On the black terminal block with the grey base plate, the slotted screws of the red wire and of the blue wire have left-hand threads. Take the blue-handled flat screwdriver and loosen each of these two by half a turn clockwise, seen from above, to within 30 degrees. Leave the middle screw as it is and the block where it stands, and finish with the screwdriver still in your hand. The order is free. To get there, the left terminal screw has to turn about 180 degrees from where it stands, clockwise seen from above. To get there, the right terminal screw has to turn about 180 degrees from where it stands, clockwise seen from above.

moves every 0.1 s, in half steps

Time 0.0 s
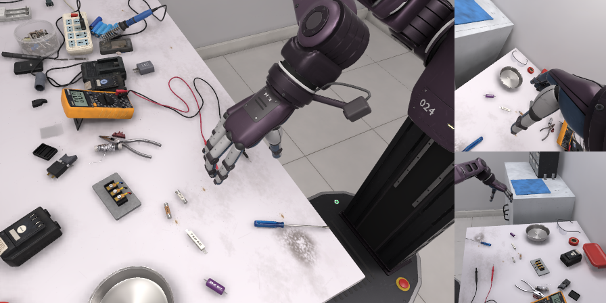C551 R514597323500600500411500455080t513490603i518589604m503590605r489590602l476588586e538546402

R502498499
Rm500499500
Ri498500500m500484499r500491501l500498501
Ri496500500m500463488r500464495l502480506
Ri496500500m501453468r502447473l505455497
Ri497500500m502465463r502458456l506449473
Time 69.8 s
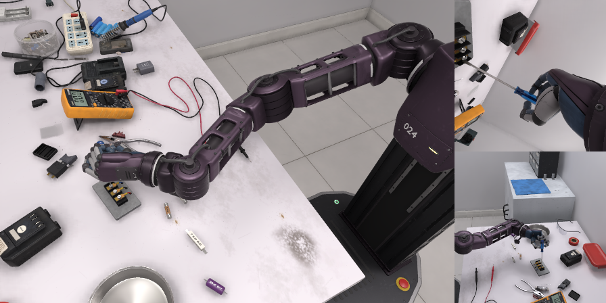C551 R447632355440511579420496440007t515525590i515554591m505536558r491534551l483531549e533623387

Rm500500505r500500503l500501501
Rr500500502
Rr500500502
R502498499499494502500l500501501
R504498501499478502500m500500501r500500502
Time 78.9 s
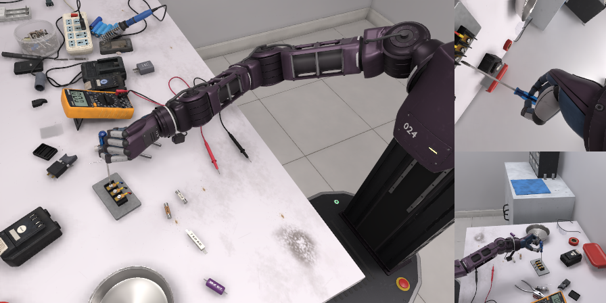C551 R447631357401512506492489401003t515528590i515549591m506537553r492535548l483531547e536632427

R502498499
hold
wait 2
R502500499
hold
R502502501
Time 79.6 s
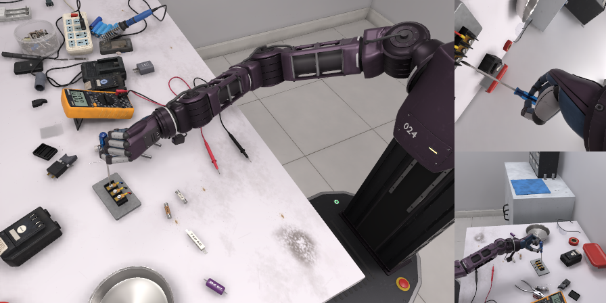C551 R447631356401512506493489401003t515528590i515549591m506537553r492535548l483531547e536632427

R502502501
R502504501
hold
R504502499
R502498499
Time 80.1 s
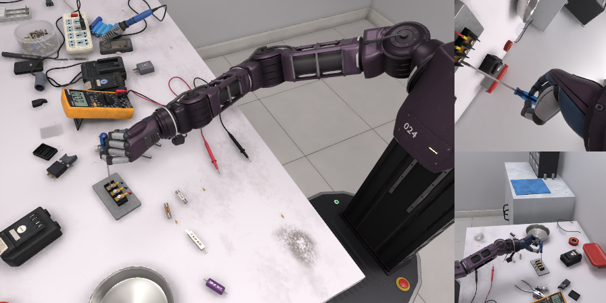C551 R448632357401512506493489401003t515528590i515549591m506537553r492535548l483531547e536633427

hold
hold
hold
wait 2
R504496499500484500500
R504494499502470501500
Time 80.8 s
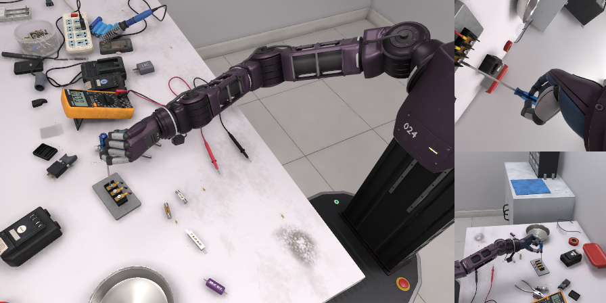C551 R447631356401512506493489401003t515528590i515549591m506537553r492535548l483531547e536632427

R504494501504460501500
R504496501504458501500
R503498503504456501500
R503498505502460501500
R501496504502472501500
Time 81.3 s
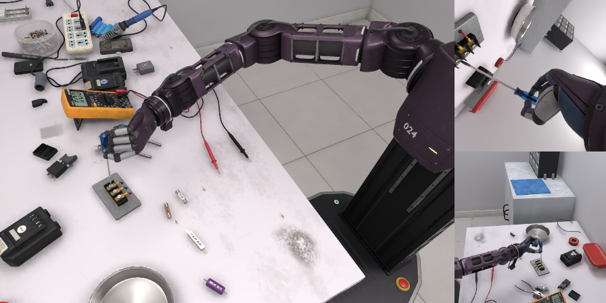C551 R448631356405511471528492404003t515528590i515549591m506537553r492535548l483531547e533616433

hold
R503498497
hold
hold
hold
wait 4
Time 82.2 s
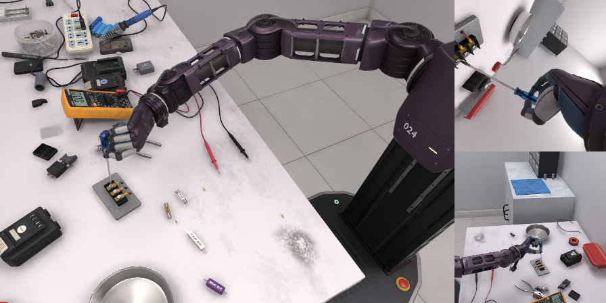C551 R448631356407511466534492406003t515528590i515549591m506537553r492535548l483531547e532614432

hold
R502500501
R499500502
R499502502
hold
hold
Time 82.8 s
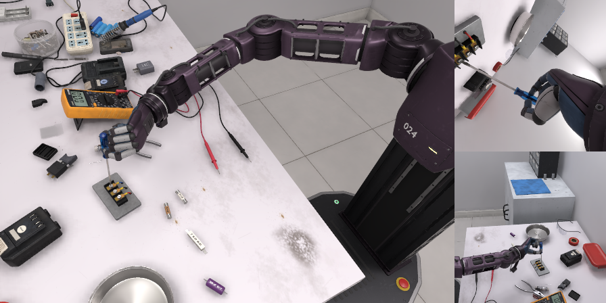C551 R447632356407511466534492406003t515528590i515549591m506537553r492535548l483531547e532615432

hold
R502500499499502502500
hold
R502502499500504500500
hold
R504502501
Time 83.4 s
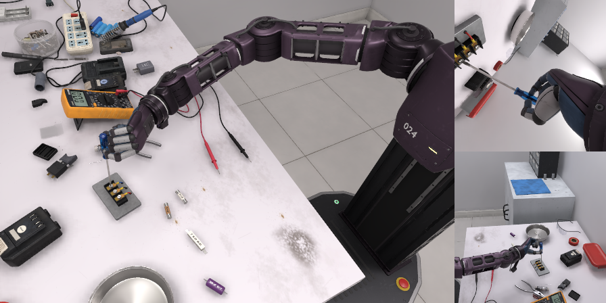C551 R447632356406511467532492406003t515528590i515549591m506537553r492535548l483531547e533616432

hold
R502498499
hold
hold
hold
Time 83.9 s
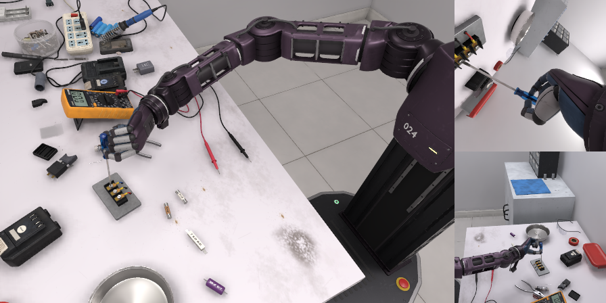C551 R447632356406511468532492405003t515528590i515549591m506537553r492535548l483531547e533616432

hold
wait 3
Re504514501
hold
Re504520499
hold
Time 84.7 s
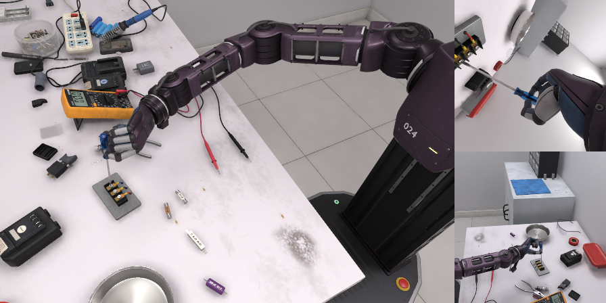C551 R447632356406511467532492406003t515528590i515549591m506537553r492535548l483531547e533618432

Re504520499
R502498501
hold
hold
hold
R503498497499516502500
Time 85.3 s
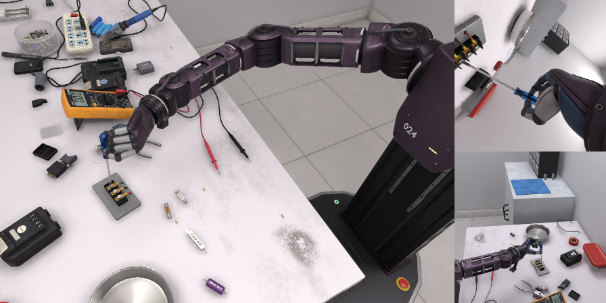C551 R447632356406511468532492406003t515528590i515549591m506537553r492535548l483531547e534620432

R504498495500532500500
R504498493500540500500
R504498493500542500500
R502498492500542500500
R502498492500542500500
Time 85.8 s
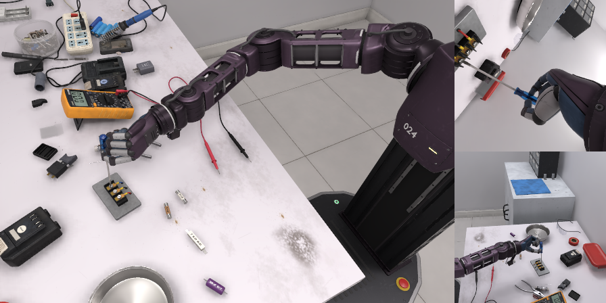C551 R447632356401511493506492401003t515528590i515549591m506537553r492535548l483531547e534623431

R502498492499542502500
R504498495499544502500
R502498494501544502500
R502498494502542501500
R502498492500542500500
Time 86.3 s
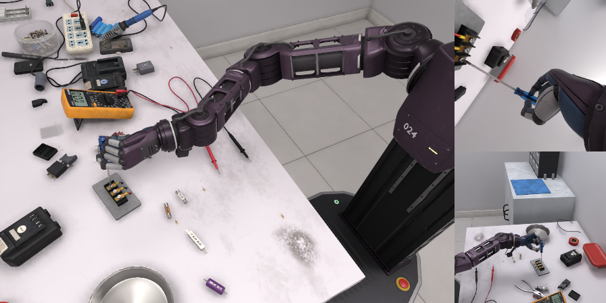C551 R447632356405510530469492405003t515528590i515549591m506537553r492535548l483531547e532627420

R502498492499542502500
R500500492499544502500
R500498494501544502500
R500498494502542501500
R500498494500542500500
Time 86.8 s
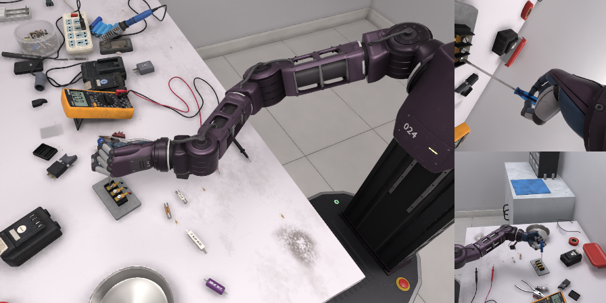C551 R447632355419510558441492420003t515528590i515549591m506537553r492535548l483531547e532628403

R497498495500542500500
R498498493500540500500
R501498496500526500500
R503498497500512500500
hold
